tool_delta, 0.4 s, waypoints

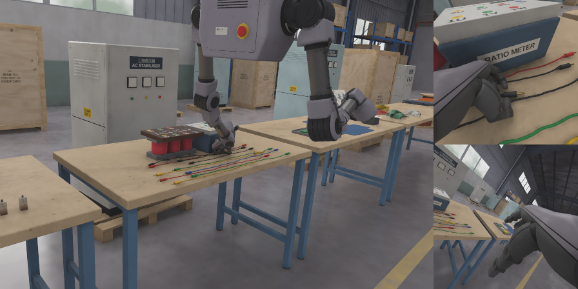R 559 269 1514, -5 80 60, 2 -60 80, 72, tips 15 -12 123, 26 105 125, 5 44 74, -11 40 66, -27 38 60. L 90 553 1881, 41 87 26, 70 -11 -71, 9, tips 16 -29 108, 22 -64 110, 5 -43 74, -11 -40 66, -27 -38 60. Base. Camera 552, 2 26 97, 100 -7 0

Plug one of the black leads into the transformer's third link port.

R500500500500500500499t500500500i500499500m500500500r500500500l500499501 L499500503500500500501t500500500i500500500m500500499r500500500l500500500 B500500500
